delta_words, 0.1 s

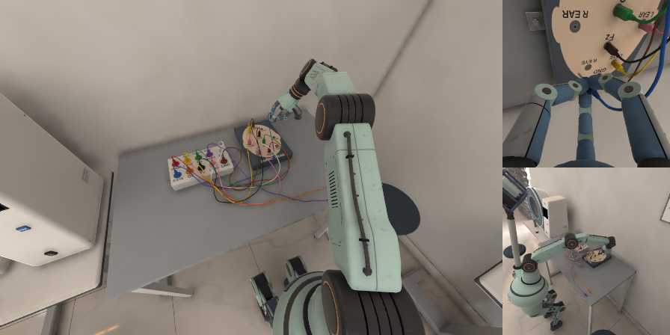R 106 515 696, -49 87 7, -87 -50 6, 3, tips 0 -5 145, 11 4 146, -11 5 146. Base. Head -22 52. Camera 629, 0 79 62, 100 0 0

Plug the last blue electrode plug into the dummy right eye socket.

R left 20 down 7 away 7 tipnear 1 cw 2 tipleft 7 close 3t500506497i477494486m522494487 B500500500
